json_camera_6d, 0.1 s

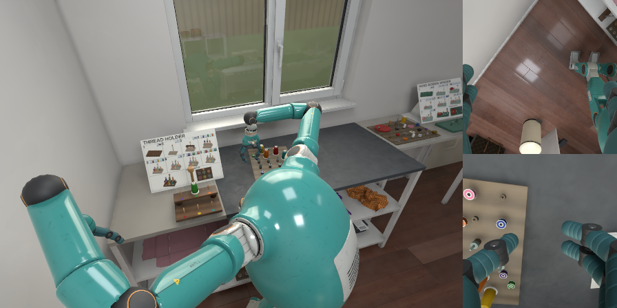R 104 21 1262, 4 84 55, -97 16 -19, 44, tips 0 -31 146, 12 30 147, -12 30 147. L -352 270 591, 6 83 56, 60 -48 65, 126, tips 0 75 145, 12 -74 147, -12 -74 147. Base. Camera 892, -6 -83 -56
{"right": {"position": [0.104, 0.021, 1.262], "rotation": [0.245, 0.525, -0.815, -0.969, 0.164, -0.185], "gripper": 0.044, "thumb": [0.000, -0.031, 0.146], "index": [0.012, 0.030, 0.147], "middle": [-0.012, 0.030, 0.147]}, "left": {"position": [-0.352, 0.270, 0.591], "rotation": [-0.801, -0.297, 0.520, 0.596, -0.477, 0.646], "gripper": 0.126, "thumb": [0.000, 0.075, 0.145], "index": [0.012, -0.074, 0.147], "middle": [-0.012, -0.074, 0.147]}, "base": [0.000, 0.000, 0.000]}

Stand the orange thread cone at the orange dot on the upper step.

{"right": {"position": [0.140, -0.004, 1.309], "rotation": [0.121, 0.547, -0.829, -0.992, 0.104, -0.076], "gripper": 0.043, "thumb": [0.000, -0.031, 0.146], "index": [0.012, 0.030, 0.147], "middle": [-0.012, 0.030, 0.147]}, "left": {"position": [-0.353, 0.270, 0.591], "rotation": [-0.801, -0.296, 0.521, 0.596, -0.476, 0.647], "gripper": 0.126, "thumb": [0.000, 0.075, 0.145], "index": [0.012, -0.074, 0.147], "middle": [-0.012, -0.074, 0.147]}, "base": [0.000, 0.000, 0.000]}
